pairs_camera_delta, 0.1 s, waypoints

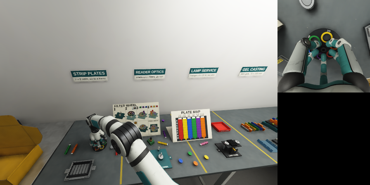R -324 415 791, 0 89 45, -99 5 -10, 32, tips 0 -24 147, 23 -7 147, 14 19 147, -14 19 147, -23 -7 147. Base. Head -6 27. Camera 1601, 0 -89 -45

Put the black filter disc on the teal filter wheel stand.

position x=+0 y=+1 z=+0 rotation rx=-0.2 ry=+0.9 rz=+0.3 grip=-11 thumb thumb_x=+0 thumb_y=+6 thumb_z=+0 index index_x=-5 index_y=+1 index_z=+0 middle middle_x=-3 middle_y=-4 middle_z=+0 ring ring_x=+3 ring_y=-4 ring_z=+0 little little_x=+5 little_y=+1 little_z=+0 | base forward=+0 left=+0 turn_left=+0.0
